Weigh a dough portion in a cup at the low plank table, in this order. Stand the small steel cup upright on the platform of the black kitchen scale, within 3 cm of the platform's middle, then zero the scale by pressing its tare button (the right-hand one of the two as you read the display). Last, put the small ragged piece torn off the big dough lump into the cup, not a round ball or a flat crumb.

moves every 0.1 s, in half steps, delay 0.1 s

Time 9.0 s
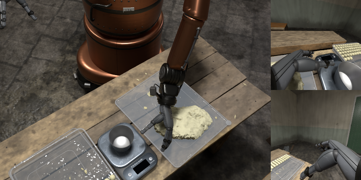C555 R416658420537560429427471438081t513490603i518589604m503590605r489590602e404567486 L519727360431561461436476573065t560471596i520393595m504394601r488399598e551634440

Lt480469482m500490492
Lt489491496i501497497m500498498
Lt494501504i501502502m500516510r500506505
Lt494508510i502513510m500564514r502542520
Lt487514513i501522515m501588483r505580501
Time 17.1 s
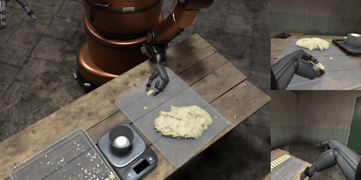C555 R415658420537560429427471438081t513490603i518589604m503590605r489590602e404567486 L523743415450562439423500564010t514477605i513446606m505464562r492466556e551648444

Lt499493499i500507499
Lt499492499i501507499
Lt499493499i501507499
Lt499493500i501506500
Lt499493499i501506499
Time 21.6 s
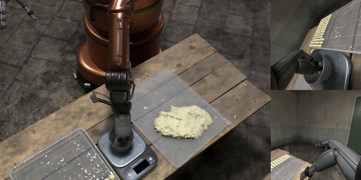C555 R415658420537560429427471438081t513490603i518589604m503590605r489590602e404567486 L495730357500600500482500598000t513466605i514455606m505464557r491465551e500647449

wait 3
Li501508498
Lt500497499i501503499m500500501r500500501
Lt500506500i500494500m500500503r501501503
Lt500512499i499486500m500500505r501501504
Lt500513499i499487499
Lt499509499i499492499r500500502
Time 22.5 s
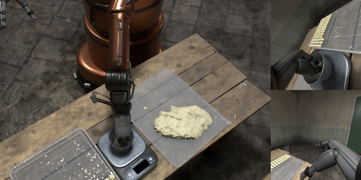C555 R415658420537560429427471438081t513490603i518589604m503590605r489590602e404567486 L495730357500600500483500598002t513471605i514450606m505464560r492466554e500647449

Lt499504500
Lt500501500
hold
hold
L502498500
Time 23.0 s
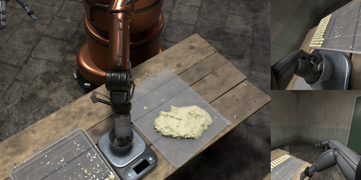C555 R415658420537560429427471438081t513490603i518589604m503590605r489590602e404567486 L495730357500600500483500598014t513479604i513442605m505464562r492466556e500647449

L502484500
L500468498
L500454500
L500446500
L500446500502500500500
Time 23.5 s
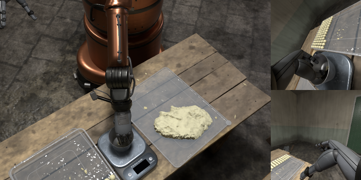C555 R415658420537560429427471438081t513490603i518589604m503590605r489590602e404567486 L495724357500600499483500598014t513479604i513442605m505464562r492466556e496640449

L500454500
L502474502
L500490502
hold
hold
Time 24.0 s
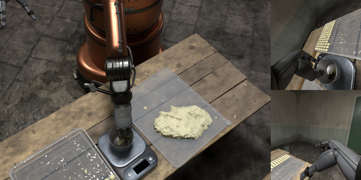C555 R415658420537560429427471438081t513490603i518589604m503590605r489590602e404567486 L495715357500600500483500598014t513479604i513442605m505464562r492466556e493630448

L508484506496496508500t500507500i500493500
L516470514492492516500t500519500i500481500
L516468522492490518500t500528500i500472500
L518474528494490518500t500524499i500477499
L518472530494490518500i500487498
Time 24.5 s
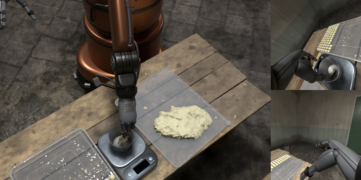C555 R416658420537560429427471438081t513490603i518589604m503590605r489590602e404567486 L497710360491599496478502597040t513496605i513424606m505464562r492466556e496617446

L520468534492490520500
L521466540490488526500t500502499
L521466542488486530500
L521472542486486532500
L523476542486486532500
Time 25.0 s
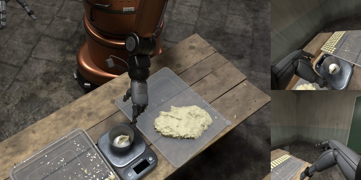C555 R416658420537560429427471438081t513490603i518589604m503590605r489590602e404567486 L502702370471595485466504594060t513510603i513411604m505464562r492466556e529598439

L527476546488486532500
L529478550488486530500
L529480552488486530500
L529480552488486530500
L529478552488486530500
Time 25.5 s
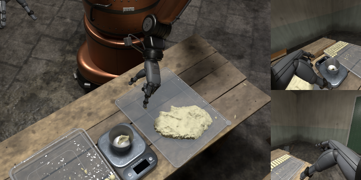C555 R416658420537560429427471438081t513490603i518589604m503590605r489590602e404567486 L508695382449580469453504588060t513510603i513411604m505464562r492466556e555597442

L523482546488488526500
L518486536490490520500
L512492522494494514500
L506496508
hold
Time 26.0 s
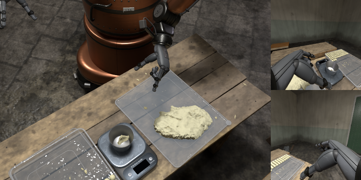C555 R416658420537560429427471438081t513490603i518589604m503590605r489590602e404567486 L514690392437564456443501582060t513510603i513411604m505464562r492466556e569600447

hold
hold
hold
hold
hold
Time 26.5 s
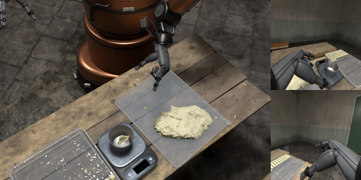C555 R416658420537560429427471438081t513490603i518589604m503590605r489590602e404567486 L514690392437564456443500582060t513510603i513411604m505464562r492466556e570601447

hold
hold
hold
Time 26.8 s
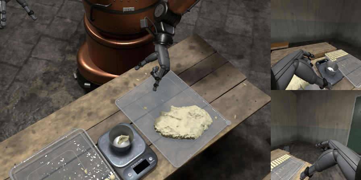C555 R416658420537560429427471438081t513490603i518589604m503590605r489590602e404567486 L514690392437564456443500582060t513510603i513411604m505464562r492466556e570601447

hold
hold
hold
hold
hold
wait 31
done
